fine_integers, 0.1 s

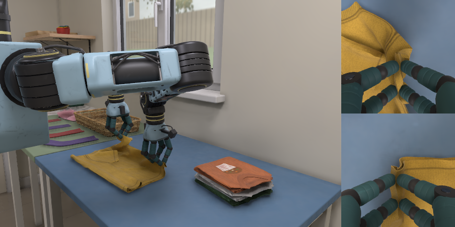R 456 -117 49, 8 0 -100, -100 1 -8, 0, tips 18 -10 129, 19 6 128, -19 8 129, -19 -8 129. L 470 122 86, 8 -1 -100, 99 -12 8, 0, tips 18 10 129, 19 -6 128, -19 -8 129, -19 8 129. Base. Camera -124 -758 392, 69 69 -21, 71 -70 1
45566,-11658,4935,-21695,21932,-853,0,1848,-985,12936,1857,601,12794,-1857,828,12870,-1857,-788,12896,47015,12153,8650,23030,20470,879,0,1840,981,12901,1857,-634,12760,-1857,-774,12881,-1857,840,12899,0,0,0

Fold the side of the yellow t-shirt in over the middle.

44448,-11604,5194,-21392,21620,-1568,0,1848,826,12017,1857,-1794,11290,-1857,-1749,11267,-1857,1823,11286,44189,12213,9007,21114,21788,1469,0,1881,-709,11985,1857,1660,11345,-1857,1787,11351,-1857,-1801,11263,-8,2,3
